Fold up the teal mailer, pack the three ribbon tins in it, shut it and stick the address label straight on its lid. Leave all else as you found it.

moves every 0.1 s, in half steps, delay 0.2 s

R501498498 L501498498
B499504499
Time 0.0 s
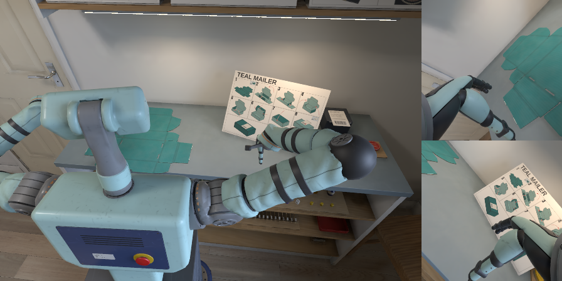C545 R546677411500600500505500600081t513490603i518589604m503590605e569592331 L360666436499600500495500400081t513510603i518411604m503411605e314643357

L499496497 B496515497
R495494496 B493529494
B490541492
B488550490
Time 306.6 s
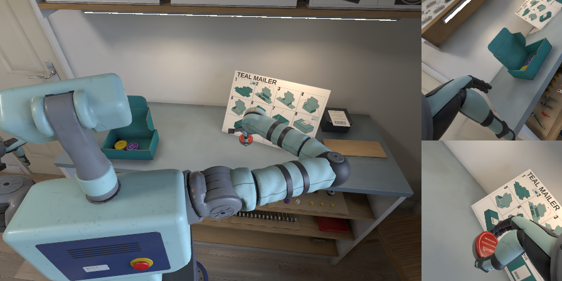C545 R528676433500600499506501600052t512507604i517571606m503571605e576628353 L335663401511595529465531412081t512511603i518411604m503410605e315595304

R394496521502492501500
R391496511502492501500
R390498502500492500500
R393498497500492500500
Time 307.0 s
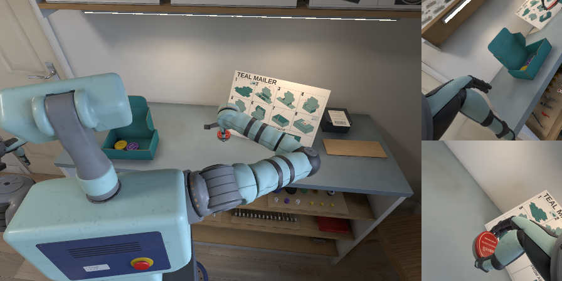C545 R505676438500600500500500600052t512507604i517571606m503571605e565641371 L335663401511595529465531412081t512511603i518411604m503410605e315595304

R393498495501492503500
R394498493501492503500
R396498487500490500500
R396500481500490500500e420526549
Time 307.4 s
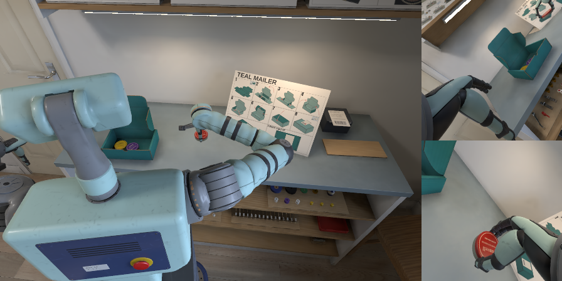C545 R481676437500600500494500600052t512507604i517571606m503571605e550647386 L335663401511595529465532412081t512511603i518411604m503410605e315595304

R396500476499490502500
R395498472501488503500
R396498470501488503500
R397500473500490500500
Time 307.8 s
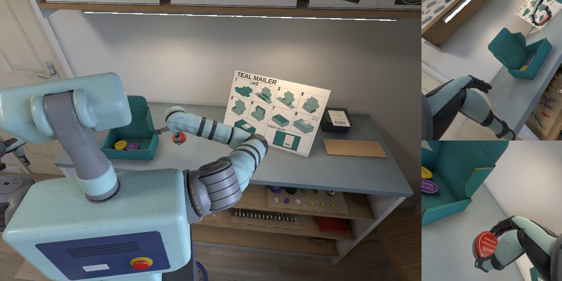C545 R457677432500600500486500599052t512507604i517571606m503571605e532652396 L335663401511595529465532412081t512511603i518411604m503410605e315595304

R397500484500492500500
R396498494499494502500
R402500513
R413504534
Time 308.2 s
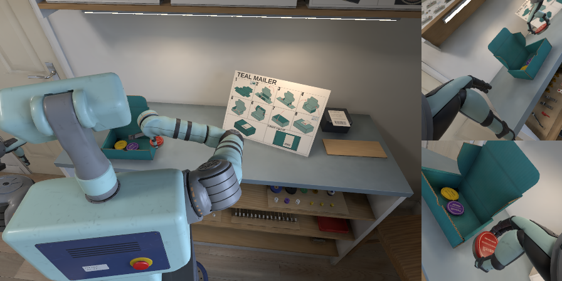C545 R437677428501600500481501598052t512507604i517571606m503571605e517652401 L335663401511595529465532412081t512511603i518411604m503410605e315595304

R449510562
R488514585
R507510562503500503500
R510502525
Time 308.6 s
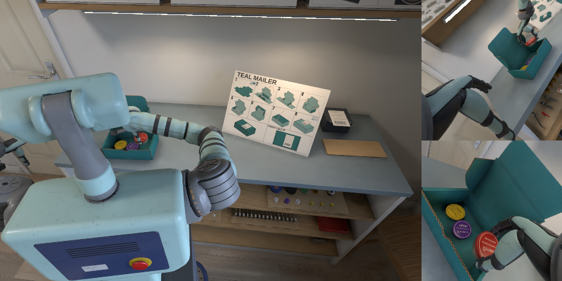C545 R421680441501600499480501598052t512507604i517571606m503571605e498650403 L335663400512595529465532412081t512511603i518411604m503410605e315595304

hold
hold
hold
hold
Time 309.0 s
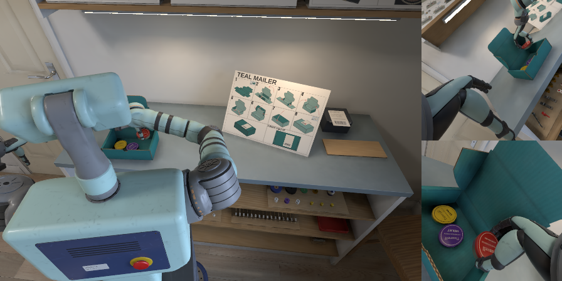C545 R421681444500600500480500598052t512507604i517571606m503571605e498650403 L335663400512595529465532412081t512511603i518411604m503410605e315595304

R504498500
hold
hold
R503496497
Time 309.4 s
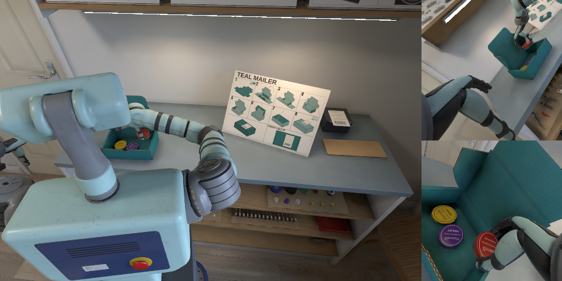C545 R422681444500600500480500598052t512507604i517571606m503571605e499650403 L335663401512595529465532412081t512511603i518411604m503410605e315595304

Rm501494500
hold
R500506500 L508500518496500494500t500494501i500505501m500505500
R497522503 L525506558487498483500t500489501i500510501m500511500
R495550507 L536512588480498473500t500487501i500512501m500512500
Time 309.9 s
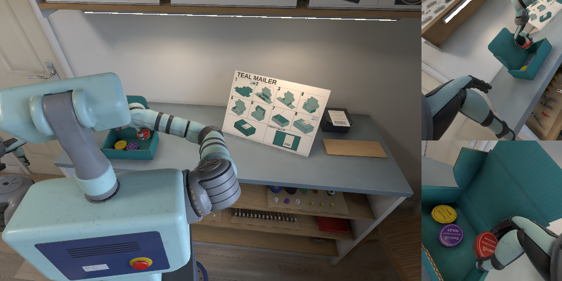C545 R422681444500600500480500598052t512507604i518571606m504572606e499650403 L335663400512595529465532412081t512511603i518411604m503410605e315595304

R498580506 L541514598479498471500t500487500i500512500m500512500
R502584501 L542512601479496471500t500488500i500511500m500512500
R504558495t502517498m500494499 L541512598478496473500t501491500i500505500m500503500
R504528495 L541512596479496471500t501500500i501500500m500501500e513558609
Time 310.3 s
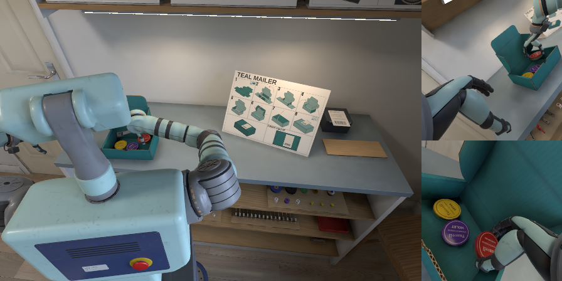C545 R420695445500600500480500598052t512507604i518571606m504572606e497656400 L342667420531594515472524407059t512496604i517425606m503424605e312602329

R503508497e497500501 L541514596479496471500t500498500i500503500m500503500e523574605
L542514594479496471500t501484498i500512499m500507499e533580602
L545514591479496471500t500499500i500501500m500501500e546582596
L554516580481496470500t500496500i500503500m500502500e554582586
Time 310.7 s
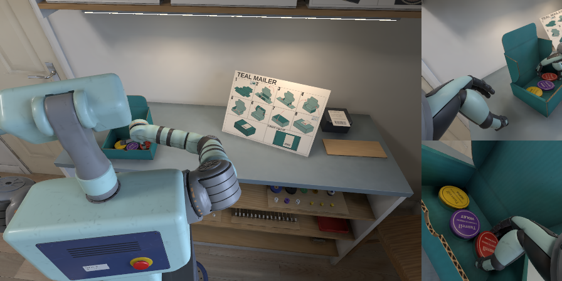C545 R421701445500600500480500598052t513507604i518571605m504571605e498658400 L350669438549587502477515404051t513492604i518428606m503427605e314612347

L565516560484498468500t499507500i500496500e555578569
R503500497 L575514540484498468500t500504500e554576556
L583512529485498467500e553570541
L570508517489498472500e545554529
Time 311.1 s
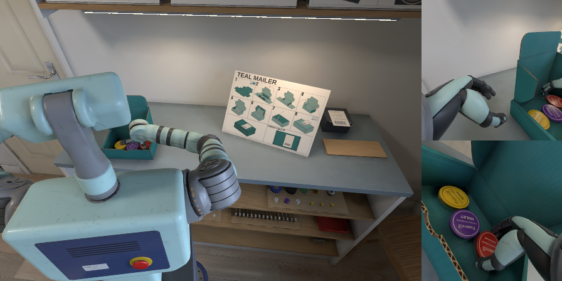C545 R421701445500600500480500598052t513507604i518570605m504571605e498657399 L362673456568573490481504402041t513486604i518434605m503431605e325629366

L537502505497500486500
hold
hold
hold
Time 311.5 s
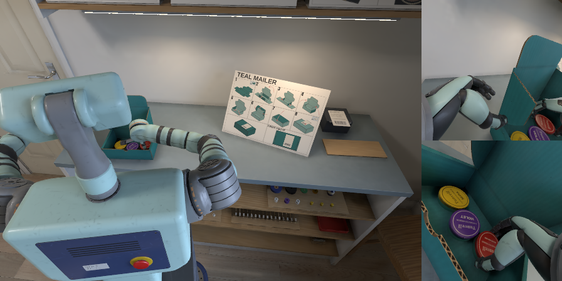C545 R421701445500600500480500598052t513507604i518570605m504571605e498657399 L375675460580557485481500402045t513489604i518432605m503432605e333640372

L503496499
hold
L504496500
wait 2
L521496491500498500500t500497500i500502500m500502500
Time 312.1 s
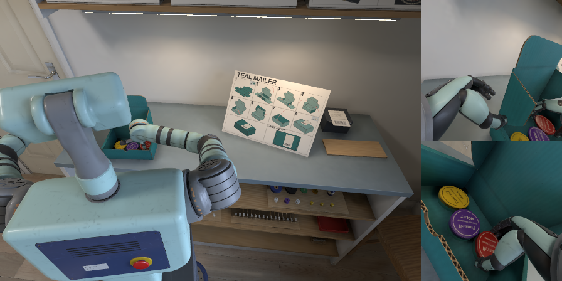C545 R421701445500600500480500598052t513507604i518570605m504571605e498657399 L375675460581557485481500402045t513489604i518432605m503432605e333640372

L539494482498498499500t500495500i500505500m500505500e493514489
L540494489e504520495
L535496498t500495500i500505500m500505500e511518504
L530498500t500496500i500505500m500505500e512512507
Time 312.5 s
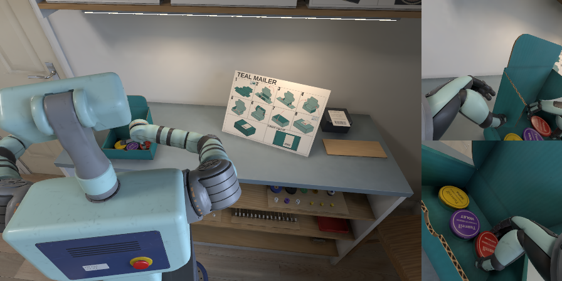C545 R421701445500600500480500598052t513507604i518571605m504571605e498657399 L381674459581557485482500402038t513486604i518436605m503436605e332642370

L525498501t500496500i500505500m500505500
L521496501t500502500i500505500m500505500
L519496501i500505500m500505500
L516498502i500505500m500505500
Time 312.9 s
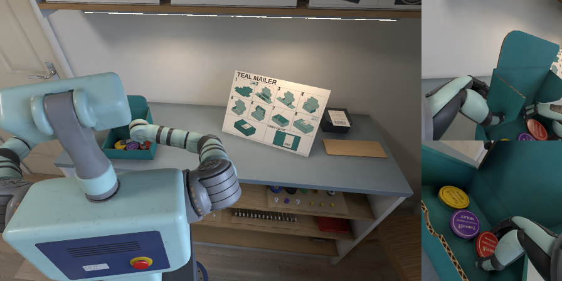C545 R421701445500600500480500598052t513507604i518571605m504571605e498657399 L386674459581557485482500402030t512483604i518441605m503441605e333644371

L512498502t501501500i500505500m500505500
L510496502i500505500m500505500
L508496501i500505500m500505500
L508496501i500505500m500505500
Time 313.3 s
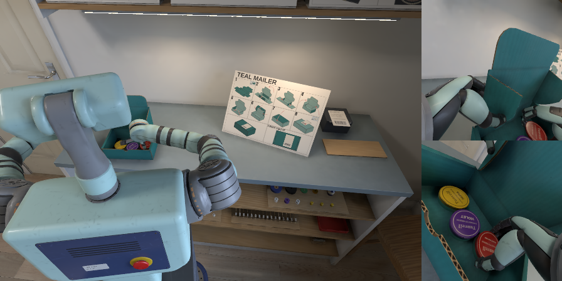C545 R421701445500600500480500598052t513507604i518571605m504571605e498657399 L388674460581557485482500402027t512487604i518447605m503447605e335644372

L508496501i500505500m500505500
L506496502i500505500m500505500
Li500501500m500505500
L504496500i500499500m500505500
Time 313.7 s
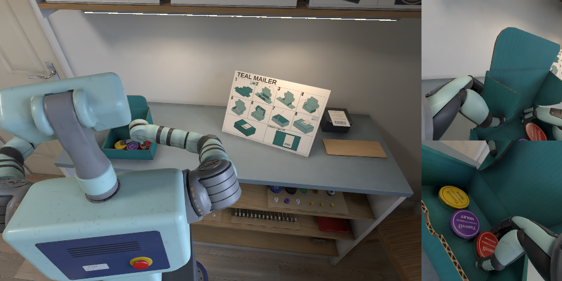C545 R421701445500600500480500598052t513507604i518571605m504571605e498657399 L389674461581557485482500402023t512487604i518451606m503452605e335644373

Lt502481497i499511496m500504498
Lt504465489i498521490m501509494
L503498497t506455479i498528483m501513491
Lt504466483m501512492
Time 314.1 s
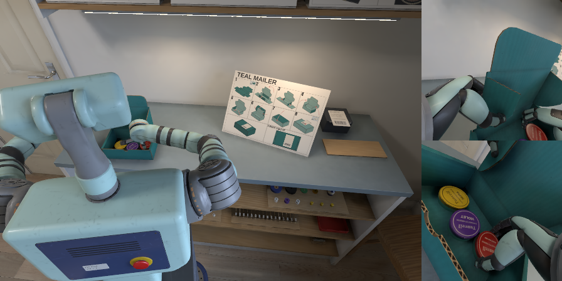C545 R421701445500600500480500598052t513507604i518571605m504571605e498657399 L390674461581557485482500402006t513476603i517458604m504457604e336644373

Lt503469485i497524486m500513494
Lt502476490i498520490m500510496
Lt502477491i498518491m501509496
hold
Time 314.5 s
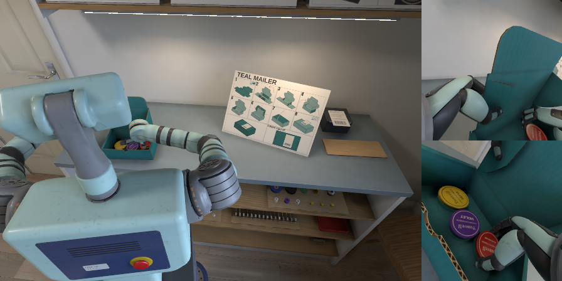C545 R421701445500600500480500598052t513507604i518571605m504571605e498657399 L389674461581557485482500402002t513474603i517460604m504460604e336644373

Lt502475489
Lt501481493i498513493m501506496
L501498496t501493498i499504498m502502499
L500498496t500501500i500499500m501500500
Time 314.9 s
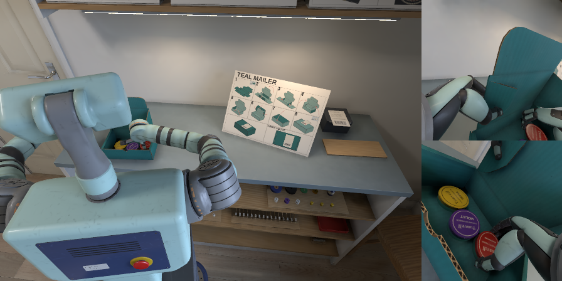C545 R421701445500600500480500598052t513507604i518571605m504571605e498657399 L389674461581557485482500402002t513475603i518461604m502460604e336644373

L498498495t500501500i500499500m501499500
L498496495t500502500i500498500m500498500
L496496492t500502500i500498500m500498500
L493496491t500504500i500493500m500493500
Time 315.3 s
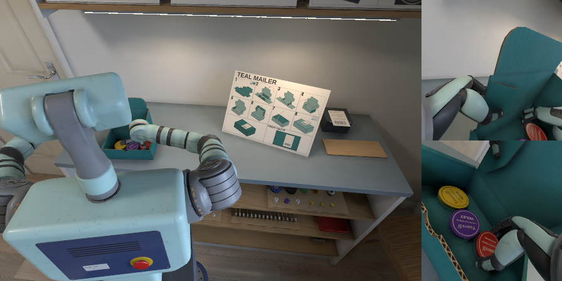C545 R421701445500600500480500598052t513507604i518571605m504571605e498657399 L389674460581557485482500402008t513478604i518458605m503458605e335644372

Rt500518499 L490498492t500509500i500482499m500483500
L486498493t500514500i500475498m501474499
L480496491t500520499i499471497m501475498
L474496490t500525498i500479500m501480500
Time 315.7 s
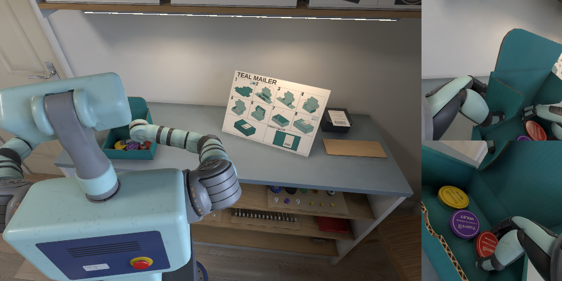C545 R421701445500600500480500598052t513507604i518571605m504571605e498657399 L387674459581557485482500402026t513485604i518446605m503447605e334644371

L456496499t500518499i500485502m500484501
L441496504501500503500t500511499i500490502m500484501e504506501
L438492494505500515500t500503500i500493501m500487501e490496492
L441484480510502525500i500494499m500492500
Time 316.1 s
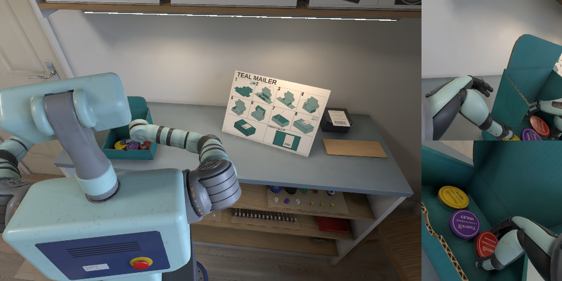C545 R421701445500600500480500598052t513507605i518571605m504571605e498657399 L376674459580558486482500402080t513510603i518417605m503418605e332644369

L448478474514504531500i500496499
L455476473516502532500
L469474469517500530500
L483472466520500527500
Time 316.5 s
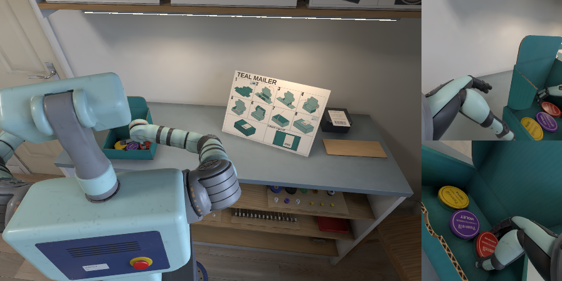C545 R421701445500600500480500598052t512507605i518570605m504571605e498657399 L365672455568572490481504402081t513511603i518412604m503410606e327641365

L497468463523502524500
L506468460526500522500
L513468460526500522500
L515466459524500522500
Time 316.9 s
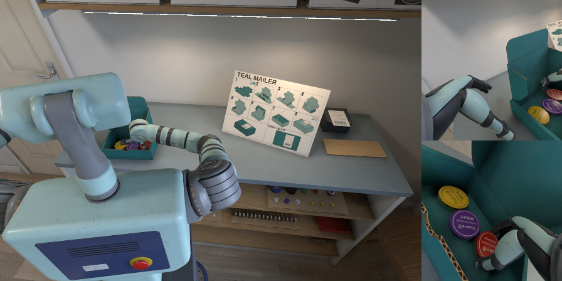C545 R421701445500600500480500598052t513507605i518570605m504571605e498657399 L361666447550586506479518404081t513511603i518411604m503410605e316632351

L515468459525500520500
L515470461525500520500
L512480474515500512500
hold
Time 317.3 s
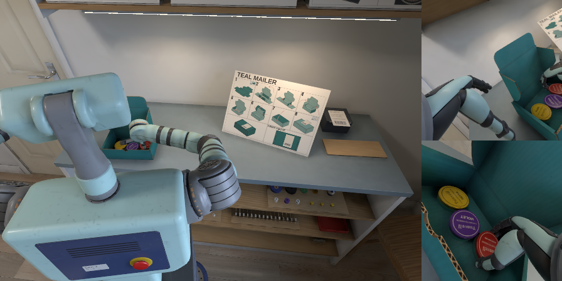C545 R421701445500600500480500598052t513507605i518571605m504571605e498657399 L363660438535591523475533409081t513511603i518411604m503410605e312624341

hold
hold
R503498499498498499500t501513499i500492499m500496500
Rt500505500i500497500m500499500
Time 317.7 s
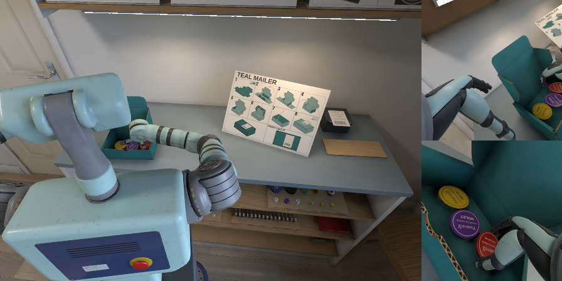C545 R421701445500600500480500598052t512507605i518570605m504571605e498657399 L364659438534591525475534409081t513511603i518411604m503410605e312623340

R502496501500498500500t500499500i500501500m500501500
R503486499t500499500i500501500m500501500
R502448494t500498500i500502500m500502500
R502414484t500498500i500502500m500503500
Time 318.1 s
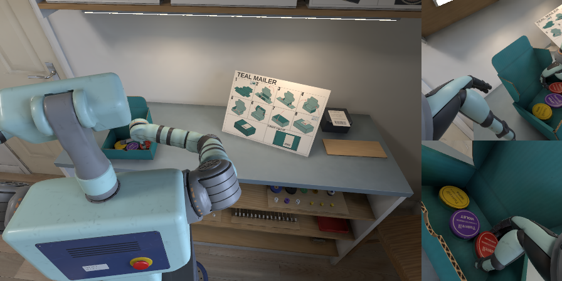C545 R421700445500600500479500598055t513505605i518572605m504572606e498657400 L364659438534591524475534409081t513511603i518411604m503410605e312623340

R503412456t500495500i500506500m500506500
R506424432t500495500i500507500m500506500
R525440426498504506500e527496501
R546454434496506516500 L508496496504500501500
